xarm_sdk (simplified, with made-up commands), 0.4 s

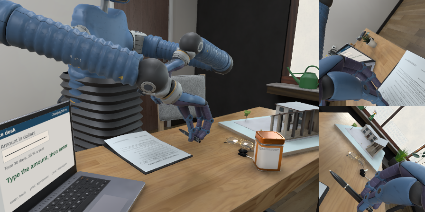R 733 -298 105, 13 20 -97, 44 87 23, 8, tips 15 29 144, 23 52 142, 6 51 142, -11 48 138. L 559 -206 170, 6 -18 -98, 37 92 -14, 28, tips 15 -20 145, 23 -63 142, 6 -63 143, -10 -64 137. Camera 1044 -921 362, -56 79 -24, 82 58 1
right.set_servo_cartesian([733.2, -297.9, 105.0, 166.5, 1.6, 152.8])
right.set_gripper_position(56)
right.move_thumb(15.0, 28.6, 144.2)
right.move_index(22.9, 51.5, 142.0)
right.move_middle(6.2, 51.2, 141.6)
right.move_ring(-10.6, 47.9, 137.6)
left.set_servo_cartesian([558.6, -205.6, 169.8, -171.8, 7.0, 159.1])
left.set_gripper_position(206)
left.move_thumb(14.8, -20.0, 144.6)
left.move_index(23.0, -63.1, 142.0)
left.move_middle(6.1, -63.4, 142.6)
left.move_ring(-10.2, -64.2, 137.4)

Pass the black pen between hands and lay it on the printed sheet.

right.set_servo_cartesian([652.3, -289.6, 125.1, 157.3, 1.6, 157.5])
right.set_gripper_position(0)
right.move_thumb(15.7, 41.7, 144.0)
right.move_index(22.0, 46.3, 140.0)
right.move_middle(5.9, 48.0, 140.3)
right.move_ring(-10.4, 46.5, 136.8)
left.set_servo_cartesian([575.5, -242.9, 151.1, -172.0, 6.4, 159.1])
left.move_thumb(14.8, -19.6, 144.6)
left.move_index(23.2, -62.7, 142.1)
left.move_middle(6.3, -63.5, 142.0)
left.move_ring(-10.3, -64.5, 137.4)
